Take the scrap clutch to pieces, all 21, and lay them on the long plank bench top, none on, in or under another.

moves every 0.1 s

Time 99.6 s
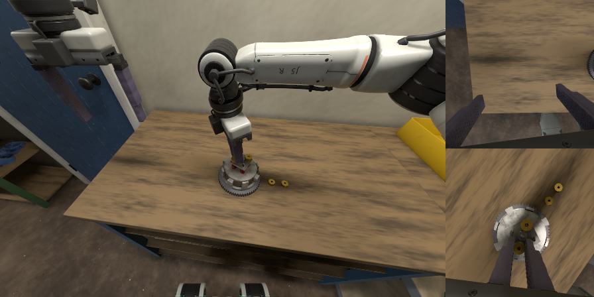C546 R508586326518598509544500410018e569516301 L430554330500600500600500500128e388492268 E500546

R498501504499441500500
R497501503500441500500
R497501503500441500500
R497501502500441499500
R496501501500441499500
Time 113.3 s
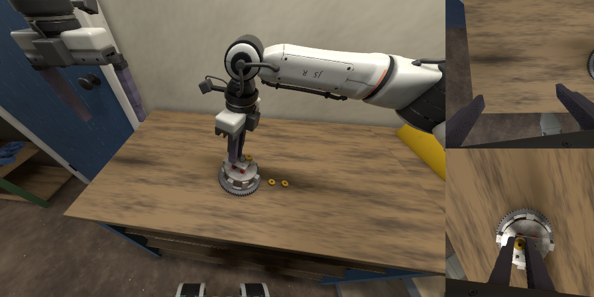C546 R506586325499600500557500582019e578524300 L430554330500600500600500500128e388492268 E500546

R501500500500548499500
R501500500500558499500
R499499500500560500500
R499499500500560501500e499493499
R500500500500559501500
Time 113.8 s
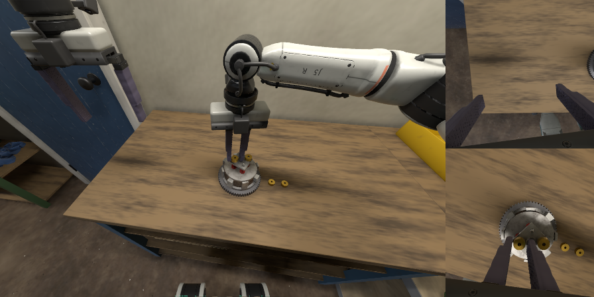C546 R507586325500600500600500494026e577522300 L430553330500600500600500500128e388492268 E500546

R500500500500559500500
R500500500500559500500
R499500500500560500500e499490498
R500500500500560500500
R500500500500559500500
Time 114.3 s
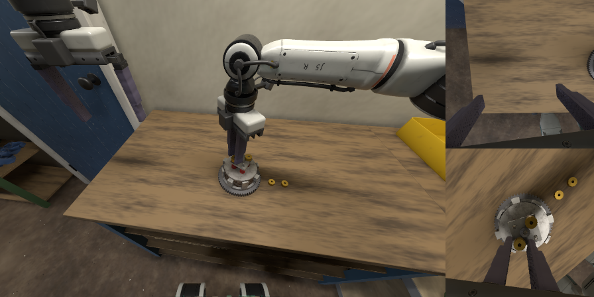C546 R507586325501600500538500407026e577518299 L430553330500600500600500500128e388492268 E500546

R500500500500559501500
R500500500500559500500
R500500500500559500500
R499500500500559500500e499489497
R500500500500559500500
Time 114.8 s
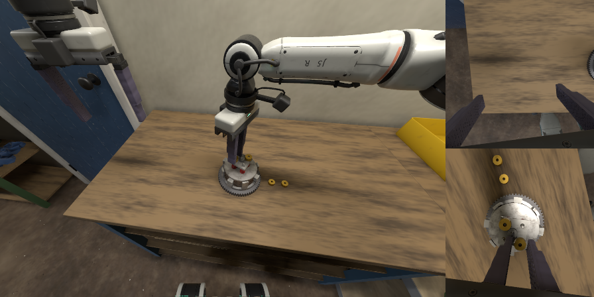C546 R507586325500600500434500425026e576514298 L430553330500600500600500500128e388492268 E500546

R500499500500560500500
R500500500500560500500
R500500500500559500500
R500500500500559500500
R500500500500559500500
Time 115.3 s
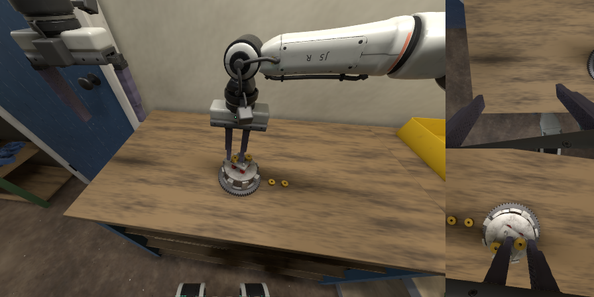C546 R507586325500600500404500527026e576509297 L430553330500600500600500500128e387492268 E500546

R500501500500559499500e496486495
R500500499500559499500
R500499500500555500474
R500500500500534500500
R500500500500508500500
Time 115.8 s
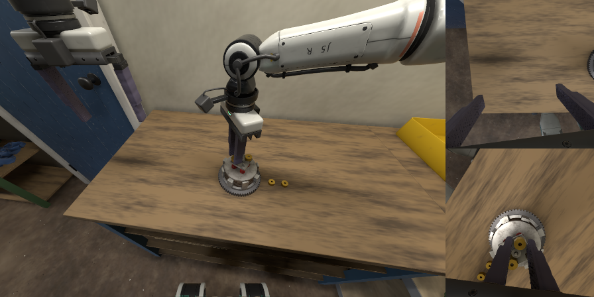C546 R507586325500600500467500594026e573503295 L430553330500600500600500500128e387492268 E500546

R500500500500477500500
R500500500500453500500
R500500500500443500500
R500500500500441500500
R500500500500441500500
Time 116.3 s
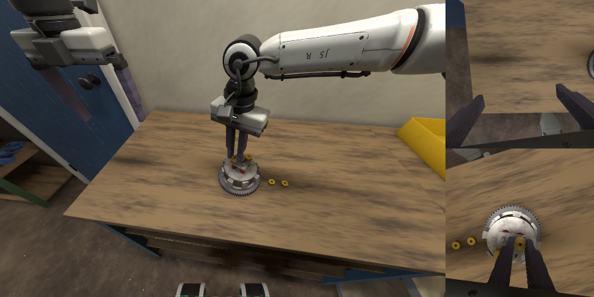C546 R507586325500600500410500543019e575508296 L430553330500600500600500500128e388492268 E500546

R500500500500441500500e502509503
R500500500499440500500
R500500500499440500500
R501500500500441500500
R501500500500441500500
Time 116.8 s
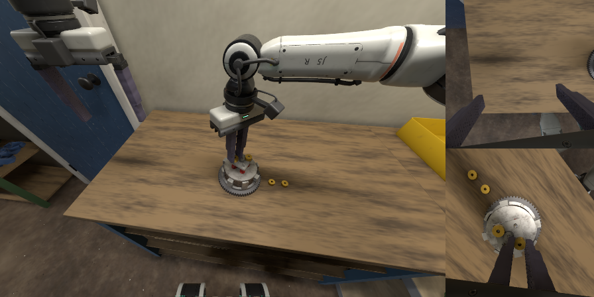C546 R506586325500600500422500437019e576514298 L430553330500600500600500500128e388492268 E500546

R501500500500441500500e502505501
R501500500500441500500
R501500500500440500500
R501500500500440500500
R501501500500441500500
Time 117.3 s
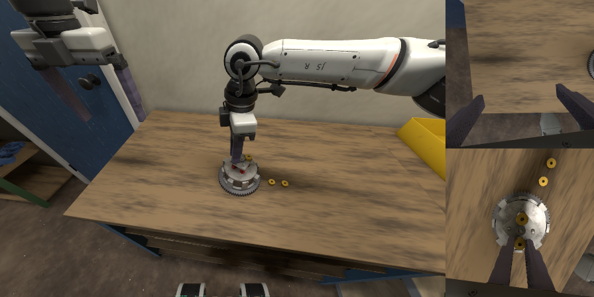C546 R506586325499600500523500403019e577518299 L430554330500600500600500500128e388492268 E500546

R501501500500441499500
R501501500500441499500
R501501500500441500500e499503501
R501500501500441500500
R501500501500440500500
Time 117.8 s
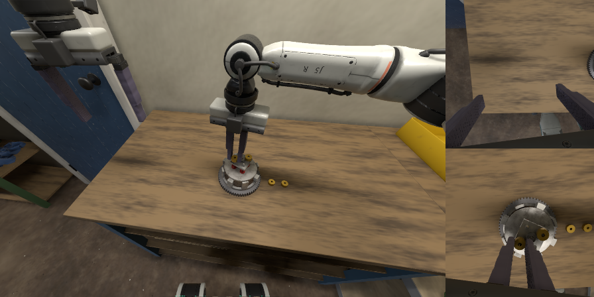C546 R506586325500600500597500477019e577521300 L430554330500600500600500500128e388492268 E500546

R501500501500440500500
R500499500501441500500
R500498500501441500500
R500498500500445500500
R500499500500466500500
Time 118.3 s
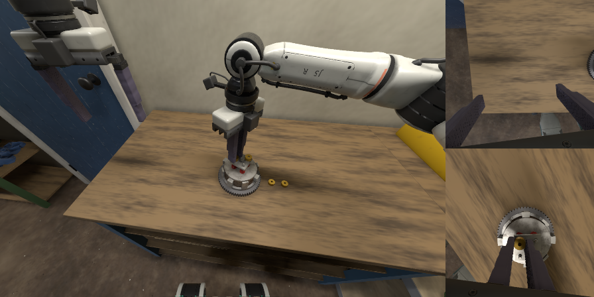C546 R507586325500600500565500576019e577525300 L430553330500600500600500500128e387492268 E500546

R500499500500487500500
hold
R500500500
R500499500500502500500
R504493500500509500500
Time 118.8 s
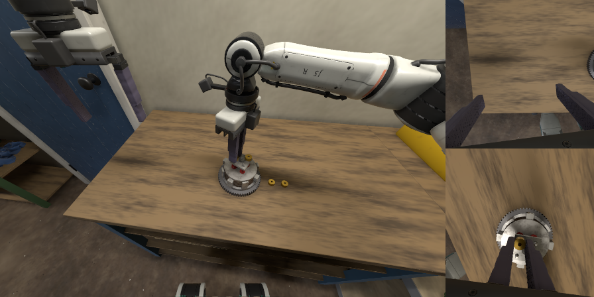C546 R507585325500600500556501583019e577525300 L430553330500600500600500500128e387492268 E500546

R510488501500519500500e508489496
R521490502500535499500
R528495502500548500500
R531499502500554500500
R531500502499555500500
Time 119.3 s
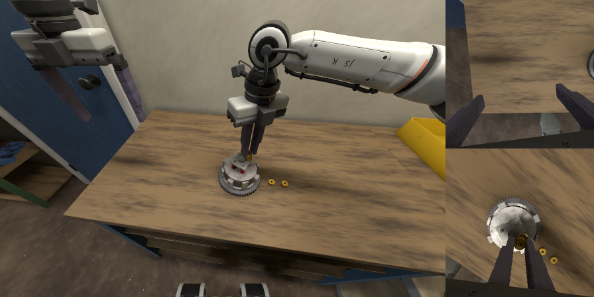C546 R518582326500600500596500527019e587522296 L430554330500600500600500500128e387492268 E500546

R530499502499555500500
R530499503500556499500e522494487
R531501503500556499500e520494487
R531503503500556500500e522498486
R531507502500555500500e521500486
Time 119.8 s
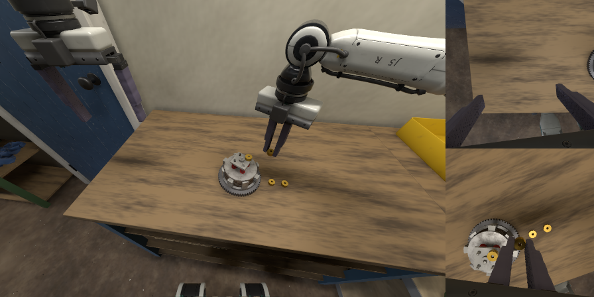C546 R535582328500600500571500429019e600520289 L430553330500600500600500500128e388492268 E500546

R530512502500555500500
R529520503500554500500
R528529503500551500500
R521537502500538500500
R513542501500524499500
